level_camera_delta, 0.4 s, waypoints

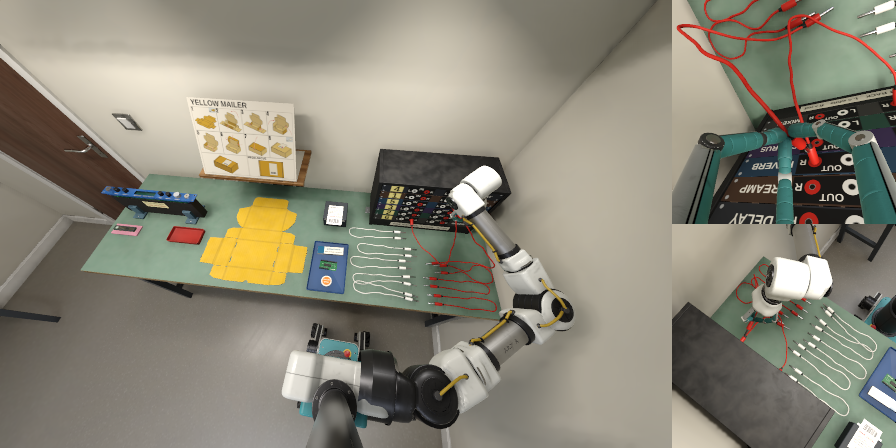R 517 775 476, 34 93 15, -56 7 83, 1, tips 0 -3 200, 11 6 200, -4 4 200. Base. Camera 1862, 0 86 51, 100 1 0

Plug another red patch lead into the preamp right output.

R498500505512525500499t500509497i489495496m511493495 B500500500
